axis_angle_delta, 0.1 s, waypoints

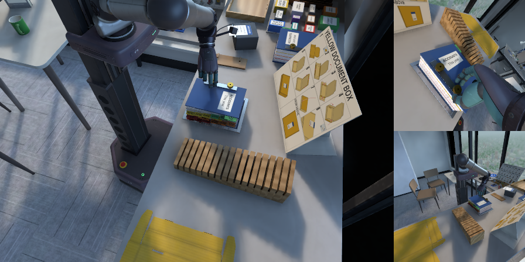R 411 86 106, 0 1 -100, 52 -86 -1, 30, tips 14 24 124, 24 69 125, 6 69 125, -10 40 66, -21 39 60. Base. Camera 708 -597 882, -26 47 -84, 89 45 -2

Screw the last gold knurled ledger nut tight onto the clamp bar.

position: -0.1 0.0 0.2; rotation: -0.01 -0.01 1.00 36.0; gripper: 3.1; thumb: 0.0 0.0 0.0; index: 0.0 0.0 0.0; middle: 0.0 0.0 0.0; ring: 0.0 0.0 0.0; little: 0.0 0.0 0.0
base: 0.0 0.0 0.0
